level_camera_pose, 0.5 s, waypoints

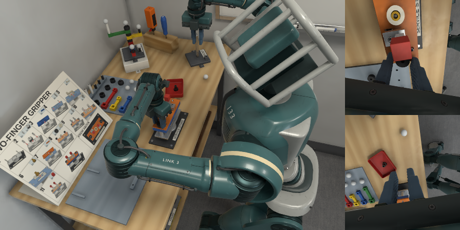R 36 674 993, -1 100 0, 94 1 -35, 18. L -135 811 677, -1 100 -1, 75 0 -66, 30. Base. Camera 931, -8 75 66, 99 10 0
R509669498499600500594501465018 L466703419499600499575500434030 B500500500

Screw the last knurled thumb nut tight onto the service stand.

R509669498500600500594500466018 L462696418499600499575500434030
